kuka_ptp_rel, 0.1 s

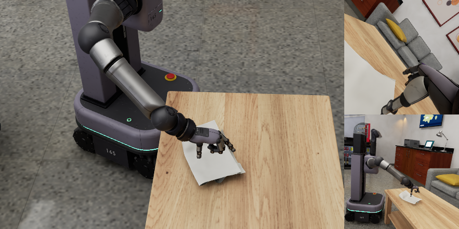R joints 132 60 11 78 13 -29 -91, 562 -373 522, 23 13 -96, 84 47 26, 61, tips 13 -11 103, 12 89 104, 6 36 62, -8 34 55. Torso joints 366. Camera 1108 -1379 1699, -42 61 -67, 85 53 -5

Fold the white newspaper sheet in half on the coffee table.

PTP_REL {A1 3.04, A2 -1.56, A3 -2.37, A4 2.37, A5 -0.94, A6 -0.06, A7 1.60}
